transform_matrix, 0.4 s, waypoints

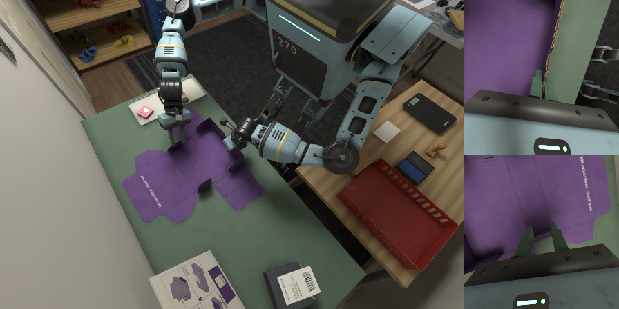R 615 -111 92, 29 34 -89, 96 -13 26, 34. L 440 17 35, -1 -35 -94, -100 6 -1, 3. Base. Camera 789 378 857, -35 -34 -87, -75 66 4
right matrix: 0.028 0.955 0.294 0.615 0.932 -0.131 0.338 -0.111 0.361 0.265 -0.894 0.092; gripper: 0.034
left matrix: -0.060 -0.998 -0.008 0.440 -0.933 0.059 -0.354 0.017 0.354 -0.014 -0.935 0.035; gripper: 0.003
base: 0.000 0.000 0.000

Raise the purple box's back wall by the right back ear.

right matrix: 0.530 0.806 0.264 0.622 0.793 -0.581 0.182 -0.123 0.300 0.113 -0.947 0.105
left matrix: -0.060 -0.998 -0.014 0.439 -0.934 0.061 -0.353 0.017 0.353 -0.008 -0.936 0.028; gripper: 0.000
